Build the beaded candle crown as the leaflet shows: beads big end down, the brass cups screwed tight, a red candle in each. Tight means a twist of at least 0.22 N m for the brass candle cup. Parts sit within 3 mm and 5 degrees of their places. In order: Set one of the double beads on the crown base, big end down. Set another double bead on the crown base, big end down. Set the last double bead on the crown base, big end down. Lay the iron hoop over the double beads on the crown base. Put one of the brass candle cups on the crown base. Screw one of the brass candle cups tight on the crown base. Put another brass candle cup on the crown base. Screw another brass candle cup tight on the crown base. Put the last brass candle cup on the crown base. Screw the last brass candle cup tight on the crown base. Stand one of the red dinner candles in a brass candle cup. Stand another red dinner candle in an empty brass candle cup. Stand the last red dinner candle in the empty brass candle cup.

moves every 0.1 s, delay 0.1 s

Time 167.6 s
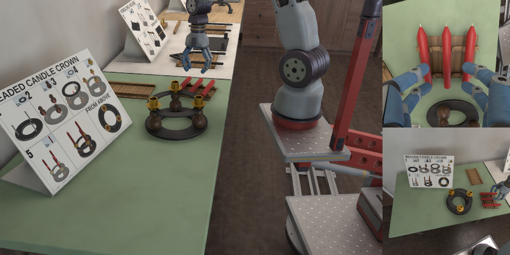C531 R503631595497600492594500466052t518465647i518534646m482534646r482466646e556503553

hold
hold
R499512499t500504500i500497500m500497500r500503500
R499524497t500505500i500495500m500495500r500505500
R499535497500501500500t500505500
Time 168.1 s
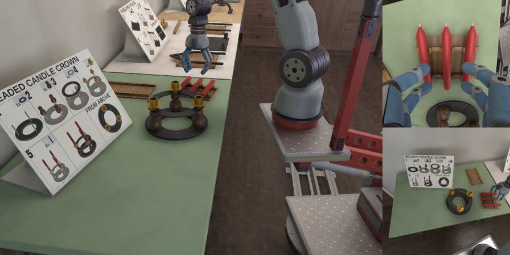C531 R503635595497600492594500467047t518469647i518532647m482532647r482468647e553504555

R500536498t500505500i500495500m500495500r500505500
R499533499t500505500i500495500m500495500r500505500
R500524499t500505500i500495500m500495500r500505500
R500514499t500505500i500495500m500495500r500505500
Rt500505500i500495500m500495500r500505500
